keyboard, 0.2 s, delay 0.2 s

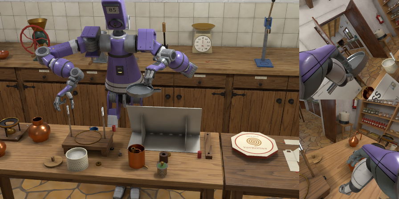R -525 950 1868, 15 90 -41, -93 -2 -37, 63, tips 15 8 125, 23 86 126, 7 86 126, -10 40 66. L -26 749 1743, -29 86 -41, 50 50 70, 0, tips 13 -39 122, 21 -53 125, 4 -53 125, -12 -58 122. Base. Camera 1959, -1 43 90, 100 2 0

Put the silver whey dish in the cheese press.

B 4 -35 2.8
